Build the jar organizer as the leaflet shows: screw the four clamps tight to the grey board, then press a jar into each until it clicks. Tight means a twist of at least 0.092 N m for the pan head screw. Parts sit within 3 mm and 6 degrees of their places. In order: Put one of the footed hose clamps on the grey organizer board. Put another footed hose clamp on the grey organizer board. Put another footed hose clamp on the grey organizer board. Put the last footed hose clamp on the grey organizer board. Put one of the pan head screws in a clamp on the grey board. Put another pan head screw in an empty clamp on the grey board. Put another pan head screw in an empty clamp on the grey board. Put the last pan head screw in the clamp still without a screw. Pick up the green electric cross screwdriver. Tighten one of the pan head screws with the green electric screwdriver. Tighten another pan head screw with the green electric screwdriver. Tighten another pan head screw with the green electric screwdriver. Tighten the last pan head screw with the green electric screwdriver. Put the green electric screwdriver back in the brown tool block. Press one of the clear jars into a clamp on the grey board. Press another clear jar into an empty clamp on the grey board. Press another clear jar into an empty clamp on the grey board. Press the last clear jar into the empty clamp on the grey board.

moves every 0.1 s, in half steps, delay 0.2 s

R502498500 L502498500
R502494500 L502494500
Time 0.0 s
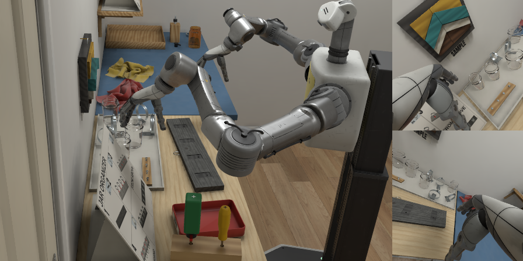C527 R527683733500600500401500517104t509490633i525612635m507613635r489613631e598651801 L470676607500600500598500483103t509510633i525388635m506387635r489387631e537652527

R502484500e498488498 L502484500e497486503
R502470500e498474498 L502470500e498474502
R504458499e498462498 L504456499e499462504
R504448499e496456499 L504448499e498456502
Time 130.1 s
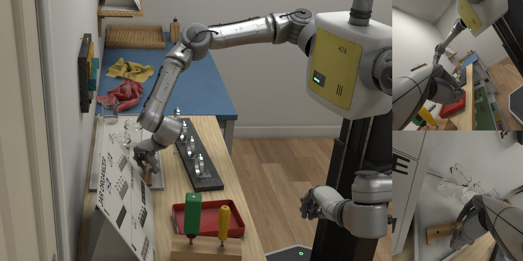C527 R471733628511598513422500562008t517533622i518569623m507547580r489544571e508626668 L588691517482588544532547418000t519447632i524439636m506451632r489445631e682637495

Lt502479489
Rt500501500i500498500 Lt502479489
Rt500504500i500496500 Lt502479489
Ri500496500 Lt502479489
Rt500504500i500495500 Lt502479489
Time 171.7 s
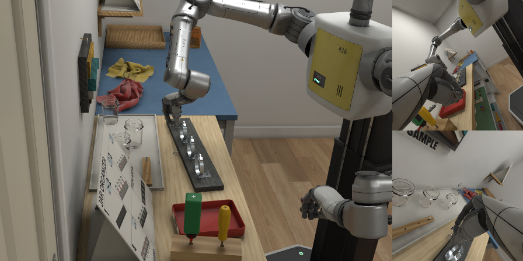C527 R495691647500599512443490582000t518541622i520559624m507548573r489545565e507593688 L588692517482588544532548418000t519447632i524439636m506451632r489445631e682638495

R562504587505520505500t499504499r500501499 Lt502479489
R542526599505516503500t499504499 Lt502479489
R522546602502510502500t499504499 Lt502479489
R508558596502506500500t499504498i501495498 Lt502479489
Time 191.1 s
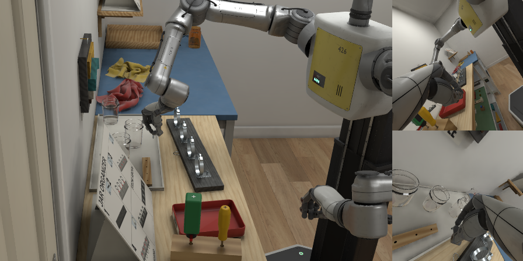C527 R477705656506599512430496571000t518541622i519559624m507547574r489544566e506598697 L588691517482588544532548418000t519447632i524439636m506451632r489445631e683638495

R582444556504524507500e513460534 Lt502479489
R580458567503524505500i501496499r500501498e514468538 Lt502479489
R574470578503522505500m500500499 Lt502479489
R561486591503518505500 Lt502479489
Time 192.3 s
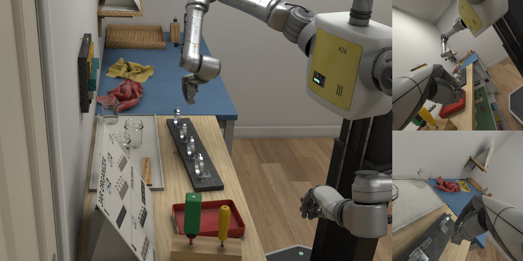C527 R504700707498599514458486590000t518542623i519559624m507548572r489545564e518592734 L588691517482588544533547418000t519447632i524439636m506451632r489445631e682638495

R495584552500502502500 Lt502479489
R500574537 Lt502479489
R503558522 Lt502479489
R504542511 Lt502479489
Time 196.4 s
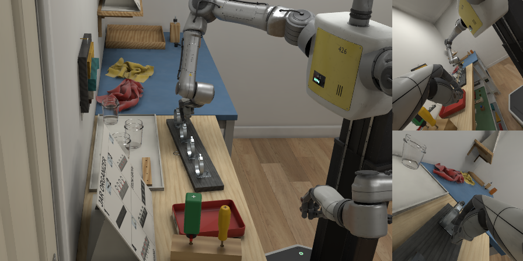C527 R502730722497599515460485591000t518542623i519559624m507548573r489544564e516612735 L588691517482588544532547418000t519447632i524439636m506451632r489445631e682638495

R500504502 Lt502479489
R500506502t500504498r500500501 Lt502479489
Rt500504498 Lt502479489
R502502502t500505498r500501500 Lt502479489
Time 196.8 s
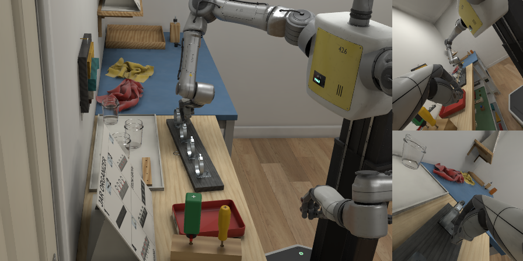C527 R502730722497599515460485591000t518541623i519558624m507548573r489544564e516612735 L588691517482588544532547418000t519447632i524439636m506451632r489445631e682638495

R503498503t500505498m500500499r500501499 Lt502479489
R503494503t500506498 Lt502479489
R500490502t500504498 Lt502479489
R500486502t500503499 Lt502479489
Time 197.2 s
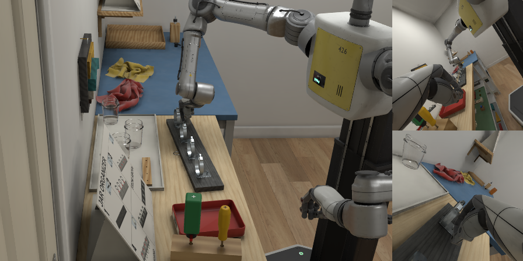C527 R502730722497599515460486591000t518542622i519559624m507548572r489545564e516611735 L588691517482588544533547418000t519447632i524439636m506451632r489445631e682638495

R502486502t500503499m500500501r500499500 Lt502479489
R502486502t500503499r500499501 Lt502479489
R502486502t500503499 Lt502479489
R502488502 Lt502479489
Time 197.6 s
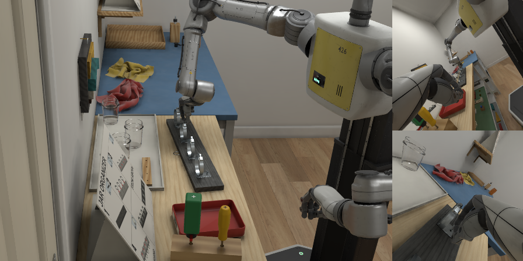C527 R502727722497599515460485591000t518542622i519559624m507547572r489545564e517609736 L588691517482588544532547418000t519447632i524439636m506451632r489445631e682638495

Lt502479489
Lt502479489
Lt502479489
Lt502479489
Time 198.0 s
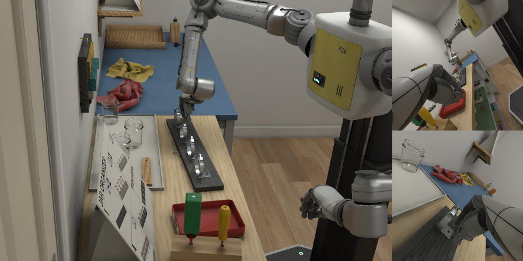C527 R502725722497599515460486591000t518542622i519559624m507547572r489544565e517608737 L588691517482588544532547418000t519447632i524439636m506451632r489445631e682638495

Lt502479489
Lt502479489
Lt502479489
Lt502479489
R500500500 Lt502479489
R500504500502500502500 Lt502479489
R502506498 Lt502479489
R502508498502500502500 Lt502479489
R502506500 Lt502479489
R502506500502500500500 Lt502479489
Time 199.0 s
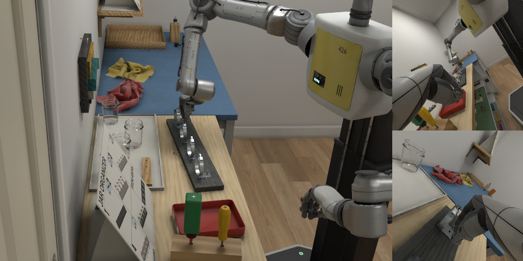C527 R502726721497599516460484590000t518542622i519559624m507547572r489544565e516610735 L588691517482588544533547418000t519447632i524439636m506451632r489445631e682638495

R502506502 Lt502479489
Lt502479489
Lt502479489
Lt502479489
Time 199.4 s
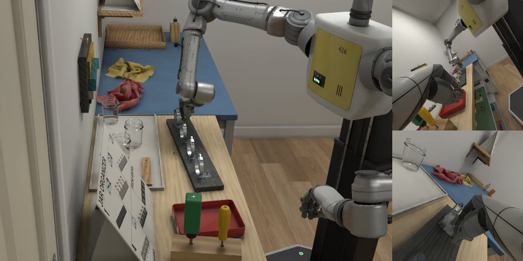C527 R502728721497598517460483590000t518542622i519559624m507547572r489544565e515611734 L588691517482588544533547418000t519447632i524439636m506451632r489445631e682638495

Lt502479489
Lt502479489
Lt502479489
Lt502479489
Lt502479489
Lt502479489
Lt502479489
Lt502479489
R502500502 Lt502479489
R502502502 Lt502479489
R503502503 Lt502479489
R501502504 Lt502479489
R501502504 Lt502479489
Lt502479489
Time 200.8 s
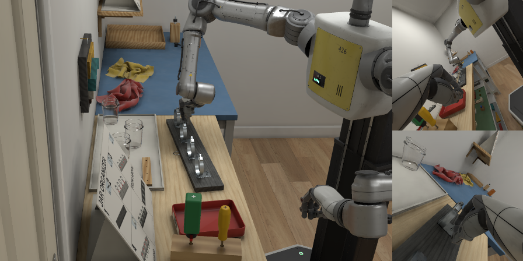C527 R502728722497599517460483590000t518542622i519559624m507547572r489544565e515612734 L588691517482588544533547418000t519447632i524439636m506451632r489445631e682638495

R501502504 Lt502479489
Lt502479489
R502502502 Lt502479489
Lt502479489
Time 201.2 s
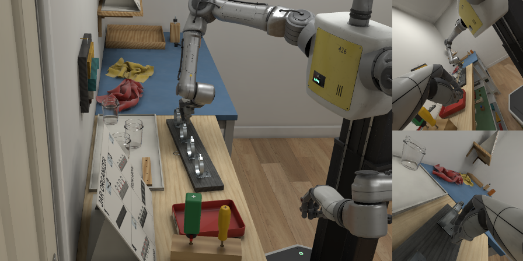C527 R502729722497598517460483590000t518542622i519559624m507547572r489544565e515612734 L588691517482588544533547418000t519447632i524439636m506451632r489445631e682638495

Lt502479489
Lt502479489
Lt502479489
Lt502479489
Lt502479489
Lt502479489
R500500502 Lt502479489
R500502502 Lt502479489
Lt502479489
R502502500t499503499m499500501 Lt502479489
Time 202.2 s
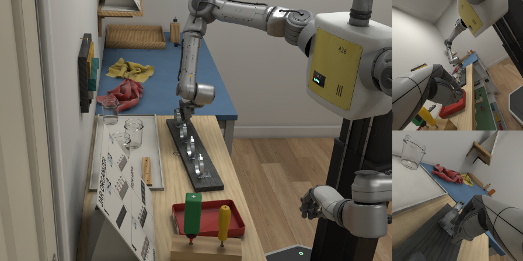C527 R502730722497598517460483590000t518542622i519559624m507547572r489544565e515612734 L588691517482588544533547418000t519447632i524439636m506451632r489445631e682638495

Lt502479489
R500502502 Lt502479489
Lt502479489
Lt502479489
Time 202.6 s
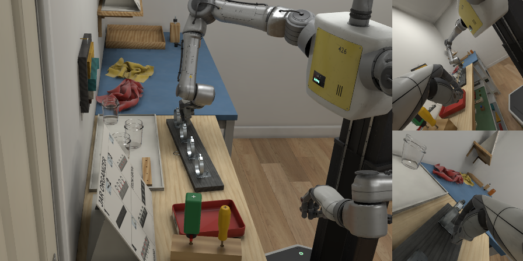C527 R502730722497598517460483590000t518542622i519558624m507547573r489544565e515613734 L588691517482588544533547418000t519447632i524439636m506451632r489445631e682638495

R502500502 Lt502479489
Lt502479489
R502498502 Lt502479489
R500494502 Lt502479489
R500490502 Lt502479489
R502486502 Lt502479489
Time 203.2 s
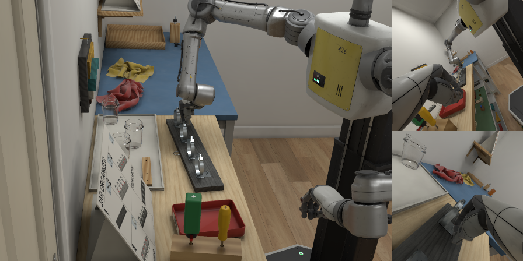C527 R502730722497599517460483590000t518541622i519558624m507547573r489544565e515613734 L588691517482588544533547418000t519447632i524439636m506451632r489445631e682638495

R502484502 Lt502479489
R500484502 Lt502479489
R500486500 Lt502479489
R502488502t500502499i500497499 Lt502479489
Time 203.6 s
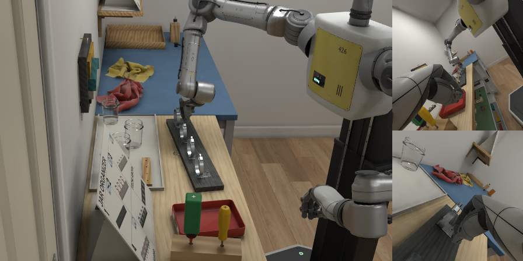C527 R502727722496599517460483590000t518543622i520557623m507547573r489544565e516610735 L588691517482588544533547418000t519447632i524439636m506451632r489445631e682638495

R502492502t500503499i501497499 Lt502479489
Rt500503499m500500499r500501499 Lt502479489
Rt500503499 Lt502479489
Rt500503499i500497498 Lt502479489
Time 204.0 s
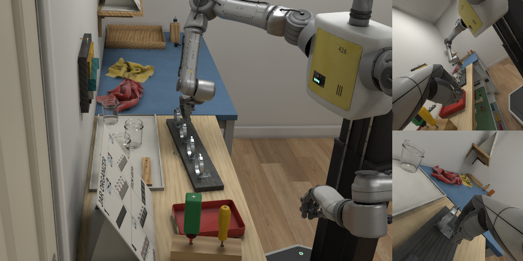C527 R502725722497599517460483590000t519543622i520556623m507547573r489545565e516609736 L588691517482588544533547418000t519447632i524439636m506451632r489445631e682638495

Rt500503499r500500499 Lt502479489
Rt500503499 Lt502479489
Rt500503499 Lt502479489
Rt500503499 Lt502479489
Rt500503499m500500499 Lt502479489
Rt500503499 Lt502479489
Rt500503499 Lt502479489
Rt500503499 Lt502479489
Rt500503499 Lt502479489
Rt500503499 Lt502479489
Rt500503499 Lt502479489
Rt500503499 Lt502479489
Rt500503499 Lt502479489
Rt500503499 Lt502479489
Rt500503499 Lt502479489
Rt500503499 Lt502479489
Rt500503499 Lt502479489
Rt500503499 Lt502479489
Rt500503499 Lt502479489
Rt500503499 Lt502479489
Rt500503499 Lt502479489
Rt500503499 Lt502479489
Rt500503499 Lt502479489
Rt500503499 Lt502479489
Rt500503499 Lt502479489
Rt500503499 Lt502479489
Rt500503499 Lt502479489
Rt500503499 Lt502479489
Rt500503499 Lt502479489
Rt500503499 Lt502479489
Rt500503499 Lt502479489
Rt500503499 Lt502479489
Rt500503499 Lt502479489
Rt500503499 Lt502479489
Rt500503499 Lt502479489
Rt500503499 Lt502479489
Rt500503499 Lt502479489
Rt500503499 Lt502479489
Rt500503499 Lt502479489
Rt500503499 Lt502479489
Rt500503499 Lt502479489
Rt500503499 Lt502479489
Rt500503499 Lt502479489
Rt500503499 Lt502479489
Rt500503499 Lt502479489
Rt500503499 Lt502479489
Rt500503499 Lt502479489
Rt500503499 Lt502479489
Rt500503499 Lt502479489
Rt500503499 Lt502479489
Rt500503499 Lt502479489
Rt500503499 Lt502479489
Rt500503499 Lt502479489
Rt500503499 Lt502479489
Rt500503499 Lt502479489
Rt500503499 Lt502479489
Rt500503499 Lt502479489
Rt500503499 Lt502479489
Rt500503499 Lt502479489
Rt500503499 Lt502479489
Rt500503499 Lt502479489
Rt500503499 Lt502479489
Rt500503499 Lt502479489
Rt500503499 Lt502479489
Rt500503499 Lt502479489
Rt500503499 Lt502479489
Rt500503499 Lt502479489
Rt500503499 Lt502479489
Rt500503499 Lt502479489
Rt500503499 Lt502479489
Rt500503499 Lt502479489
Rt500503499 Lt502479489
Rt500503499 Lt502479489
Rt500503499 Lt502479489
Rt500503499 Lt502479489
Rt500503499 Lt502479489
Rt500503499 Lt502479489
Rt500503499 Lt502479489
Rt500503499 Lt502479489
Rt500503499 Lt502479489
Rt500503499 Lt502479489
Rt500503499 Lt502479489
Rt500503499 Lt502479489
R502488502t500503499 Lt502479489
R502474502t500503499e502478502 Lt502479489
R500454502t500503499 Lt502479489
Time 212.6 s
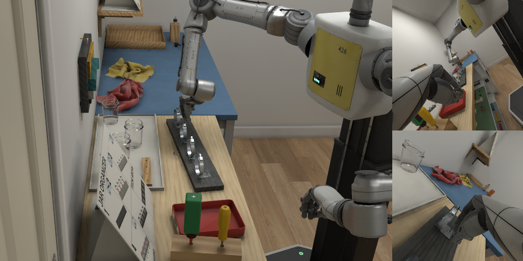C527 R502725722497598517460483590000t519543622i520556623m507547571r489545564e517609736 L588691517482588544533547418000t519447632i524439636m506451632r489445631e682638495

R502438500t500503499 Lt502479489
R502436502t500503499 Lt502479489
R502448502t500503499 Lt502479489
R500468502t500503499 Lt502479489
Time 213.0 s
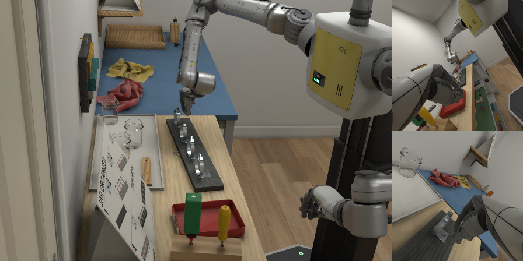C527 R502715722496599517460483590000t519543622i520556623m507547571r489545563e520600741 L588691517482588544532547418000t519447632i524439636m506451632r489445631e682638495

Rt500503499 Lt502479489
R500498502t500503499 Lt502479489
Rt500503499 Lt502479489
Rt500503499 Lt502479489
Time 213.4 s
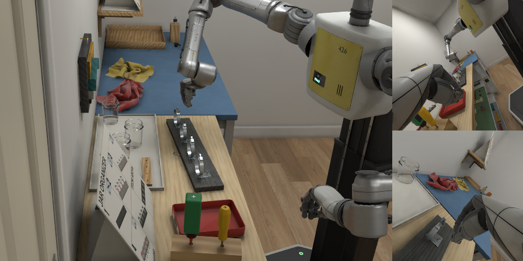C527 R502709722497599517460483590000t519543622i520556623m507547571r489545563e522597742 L588691517482588544533547418000t519447632i524439636m506451632r489445631e682638495

Rt500503499 Lt502479489
Rt499500502i500502503m500500503 Lt502479489
Rt497487510i498517512m499499518r500496510 Lt502479489
Rt494473514i500535514m498518549r499501540 Lt502479489
Rt492459510i501544508m498553558r497535563 Lt502479489
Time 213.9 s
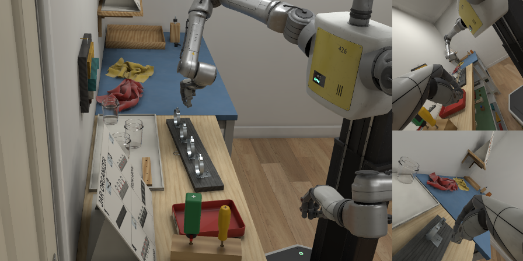C527 R502709722497599517460483590000t518541625i519561628m507546577r490544566e522597742 L588691517482588544533547418000t519447632i524439636m506451632r489445631e682638495

Rt494465503i505533501m499564542r498563556 Lt502479489
Rt496475498i506518498m502547514r498559527 Lt502479489
Rt498487497i504509498m502519501r502532504 Lt502479489
Rt499492498i502506499m501507500r502516498 Lt502479489
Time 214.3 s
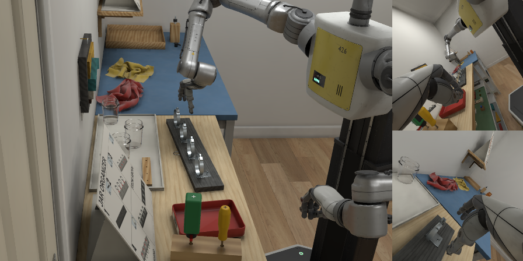C527 R502709722497599517460483590092t510498635i523607636m505606636r487596634e522598742 L588691517482588544533547418000t519447632i524439636m506451632r489445631e682638495

Rm500503500r502510498 Lt502479489
Lt502479489
Lt502479489
Lt502479489
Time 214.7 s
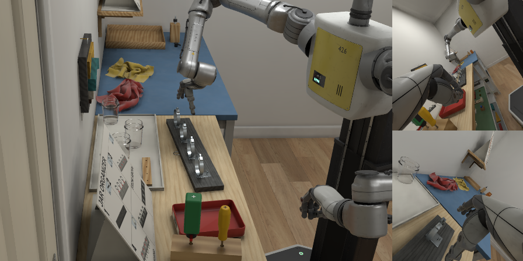C527 R502709722497599517460483590104t509490633i525611635m506612635r489613631e522598742 L588691517482588544533547418000t519447632i524439636m506451632r489445631e682638495

Lt502479489
Lt502479489
Lt502479489
Lt502479489
Lt502479489
Lt502479489
Lt502479489
Lt502479489
Lt502479489
Lt502479489
Lt502479489
Lt502479489
Lt502479489
Lt502479489
Lt502479489
Lt502479489
Rt500502501i500501500r500498500 Lt502479489
R502490498496500499500t501506501i500498500m500496500r500495500 Lt502479489
R501478494487502499500t501509501i500494500m500493500r500492500 Lt502479489
R500466490479502496500t502509500i500491500m500490500r500490500 Lt502479489
R499460486472504496500i500490500m500489500r500490500 Lt502479489
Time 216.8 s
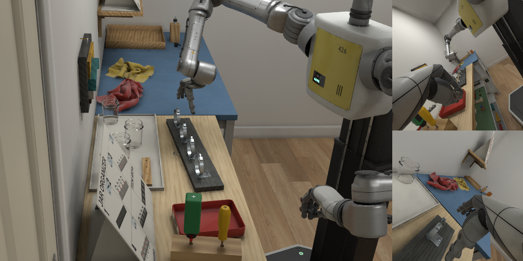C527 R502707721497599513460487591097t509495634i524608636m506609635r489608631e524596745 L588691517482588544533547418000t519447632i524439636m506451632r489445631e682638495

R498458482466504495500i500490500m500489500r500494500 Lt502479489
R495458478462504496500t501503499i500496500m500495500r500494500 Lt502479489
R495462478461502498500i500497500m500497500 Lt502479489
R495466477461502498500t501505500 Lt502479489
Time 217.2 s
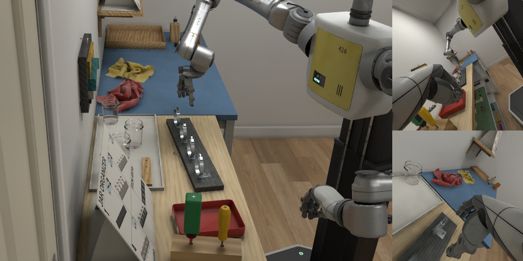C527 R502699716501599490463510592078t511502634i524596636m506596635r489598631e536590756 L588691517482588544532547418000t519447632i524439636m506451632r489445631e682638495

R495468477459502499500t500502500i500499500 Lt502479489
R493470475459500501500t500499500i500501500 Lt502479489
R493472475460498505500t500501500i501500500 Lt502479489
R492472473460498505500t500505500i500498500m500499500 Lt502479489
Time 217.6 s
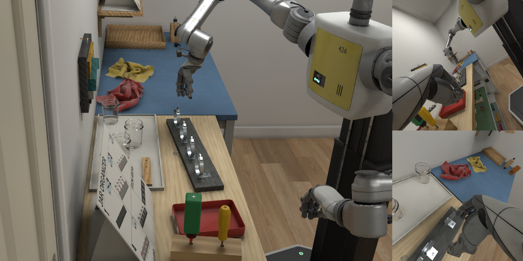C527 R500692709501593462464535586073t511505634i524595636m506595635r489596631e548588766 L588691517482588544533547418000t519447632i524439636m506451632r489445631e682638495

R491472469460496506500t500507500i500497500m500498500 Lt502479489
R490474465461494508500t500501500i500500499m500499500 Lt502479489
R492474463461492508500t500498500i500501500 Lt502479489
R491474459461490510500m500501500 Lt502479489
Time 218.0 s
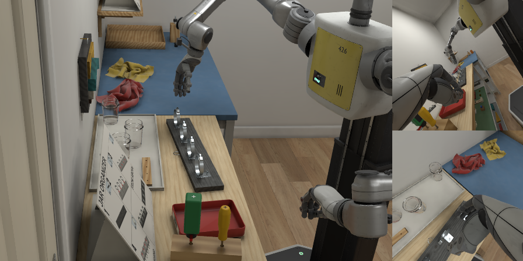C527 R498686701499579438460556572067t512510634i525593635m506594635r489596631e557588771 L588691517482588544533547418000t519447632i524439636m506451632r489445631e682638495

R488474455464490514500 Lt502479489
R487474450465488516500 Lt502479489
R485474442467488519500 Lt502479489
R484474436468488521500 Lt502479489
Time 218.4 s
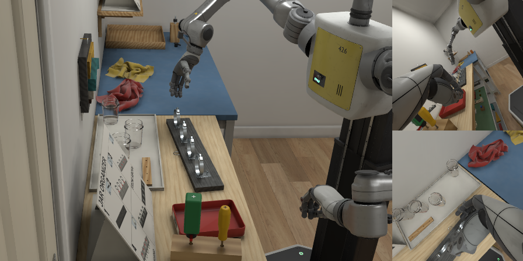C527 R495679689499557418447569549071t512508634i525595636m506595635r489596631e559588773 L588691517482588544533547418000t519447632i524439636m506451632r489445631e682638495

R484474428470488523500 Lt502479489
R484474424473488526500 Lt502479489
R488478425477490525500 Lt502479489
R493482430480494521500 Lt502479489
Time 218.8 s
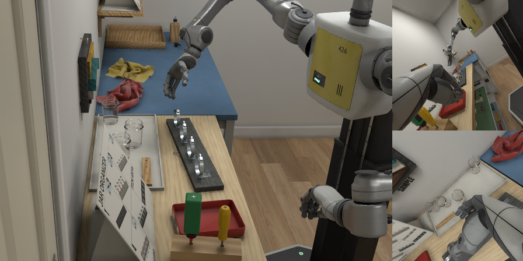C527 R491673675498542409433567532071t512508634i525595636m506595635r489596631e554590770 L588691517482588544533547418000t519447632i524439636m506451632r489445631e682638495

R496484433483494518500e442480451 Lt502479489
R493482430488496519500e431464435 Lt502479489
R490480416491496522500e425476426 Lt502479489
R490484404491496526500e423502427 Lt502479489
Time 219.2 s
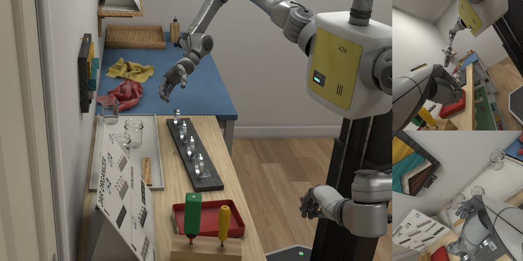C527 R489668659498529404423560520071t512508634i525595636m506595635r489596631e542586761 L588691517482588544533547418000t519447632i524439636m506451632r489445631e682638495

R495484393491496526500e423520427 Lt502479489
R499486390493496524500e427532428 Lt502479489
R503490391494496522500e433542426 Lt502479489
R509492390496496521500e437548424 Lt502479489
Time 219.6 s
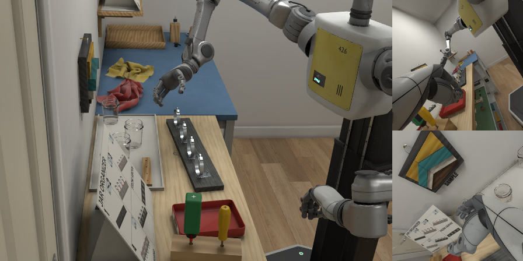C527 R487665637497524403412546514071t512508634i525595636m506595635r489596631e527589746 L588691517482588544533547418000t519447632i524439636m506451632r489445631e682638495

R513496389498496519500e438540413 Lt502479489
R517498388500494518500 Lt502479489
R521502389502494518500 Lt502479489
R525504388501494516500 Lt502479489
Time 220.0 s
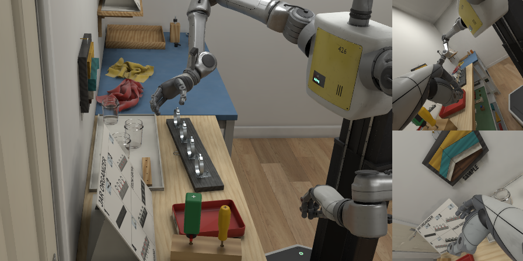C527 R489664611498523403405531509071t512508634i525595636m506595635r489596631e514596728 L588691517482588544533547418000t519447632i524439636m506451632r489445631e682638495

R527508390501494514500 Lt502479489
R530512393501494514500 Lt502479489
R535516394501492512500 Lt502479489
R535520396503492512500 Lt502479489
